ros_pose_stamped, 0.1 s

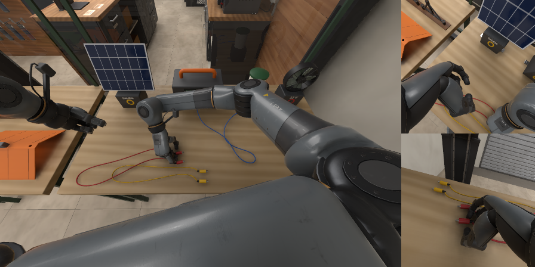R 372 29 -1, -3 -40 -91, -92 38 -14, 11, tips 17 27 108, 26 65 108, 6 44 75, -13 40 67. L 451 234 175, -11 -70 -71, -54 -56 63, 11, tips 17 -27 108, 26 -66 109, 6 -44 75, -13 -40 67. Base. Head -14 58. Camera 116 -17 548, 51 -13 -85, -24 -97 0
right_pose: {position: {x: 0.3724, y: 0.0289, z: -0.0011}, orientation: {x: 0.533, y: -0.821, z: 0.164, w: 0.125}}
right_gripper: {position: 0.0110}
right_thumb: {thumb_x: 0.0174, thumb_y: 0.0267, thumb_z: 0.1079}
right_index: {index_x: 0.0256, index_y: 0.0648, index_z: 0.1080}
right_middle: {middle_x: 0.0056, middle_y: 0.0436, middle_z: 0.0746}
right_ring: {ring_x: -0.0131, ring_y: 0.0402, ring_z: 0.0672}
left_pose: {position: {x: 0.4511, y: 0.2340, z: 0.1747}, orientation: {x: 0.880, y: -0.283, z: 0.061, w: 0.377}}
left_gripper: {position: 0.0108}
left_thumb: {thumb_x: 0.0173, thumb_y: -0.0274, thumb_z: 0.1075}
left_index: {index_x: 0.0257, index_y: -0.0658, index_z: 0.1086}
left_middle: {middle_x: 0.0056, middle_y: -0.0437, middle_z: 0.0746}
left_ring: {ring_x: -0.0131, ring_y: -0.0402, ring_z: 0.0666}
base: {forward: 0.0000, left: 0.0000, turn_left: 0.000}
head: {pan: -0.245, tilt: 1.018}

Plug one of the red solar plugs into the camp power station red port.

right_pose: {position: {x: 0.3721, y: 0.0271, z: -0.0023}, orientation: {x: 0.533, y: -0.821, z: 0.166, w: 0.125}}
right_gripper: {position: 0.0101}
right_thumb: {thumb_x: 0.0174, thumb_y: 0.0288, thumb_z: 0.1079}
right_index: {index_x: 0.0255, index_y: 0.0655, index_z: 0.1088}
right_middle: {middle_x: 0.0056, middle_y: 0.0436, middle_z: 0.0745}
right_ring: {ring_x: -0.0131, ring_y: 0.0402, ring_z: 0.0673}
left_pose: {position: {x: 0.4516, y: 0.2342, z: 0.1744}, orientation: {x: 0.880, y: -0.283, z: 0.060, w: 0.377}}
left_gripper: {position: 0.0105}
left_thumb: {thumb_x: 0.0168, thumb_y: -0.0272, thumb_z: 0.1075}
left_index: {index_x: 0.0254, index_y: -0.0660, index_z: 0.1086}
left_middle: {middle_x: 0.0056, middle_y: -0.0437, middle_z: 0.0747}
left_ring: {ring_x: -0.0131, ring_y: -0.0402, ring_z: 0.0667}
